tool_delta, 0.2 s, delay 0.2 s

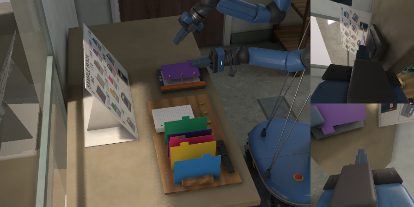R 44 1000 1604, -63 77 -15, -76 -64 -11, 0. L 117 1058 1508, -97 0 -24, 0 100 0, 0. Base. Camera 1109, -3 64 77, 100 5 0

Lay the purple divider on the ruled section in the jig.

R500500500 L499507500487500501512 B500500500
